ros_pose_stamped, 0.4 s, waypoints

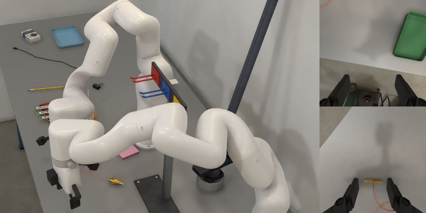R 421 -345 30, 0 0 -100, -81 -59 0, 60. L 528 -74 167, 0 0 -100, 0 100 0, 89. Camera 946 985 1352, -46 -65 -60, -83 56 4
right_pose: {position: {x: 0.4213, y: -0.3453, z: 0.0302}, orientation: {x: 0.892, y: -0.453, z: -0.002, w: 0.001}}
right_gripper: {position: 0.0599}
left_pose: {position: {x: 0.5283, y: -0.0742, z: 0.1665}, orientation: {x: 0.000, y: 1.000, z: 0.000, w: 0.000}}
left_gripper: {position: 0.0890}

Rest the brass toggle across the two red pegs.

right_pose: {position: {x: 0.4214, y: -0.3453, z: 0.0222}, orientation: {x: 0.894, y: -0.449, z: -0.002, w: 0.001}}
right_gripper: {position: 0.0520}
left_pose: {position: {x: 0.5284, y: -0.0743, z: 0.1666}, orientation: {x: 0.000, y: 1.000, z: 0.000, w: 0.000}}
